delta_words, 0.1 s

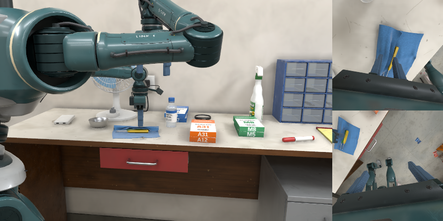R -42 75 905, 0 100 0, 72 0 -69, 110. L -107 321 1198, 0 100 -1, 4 -1 -100, 28. Base. Camera 469, 0 22 98, 100 -1 0

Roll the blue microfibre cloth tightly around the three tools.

R right 0 L left 1 down 12 tipaway 0 B500500500
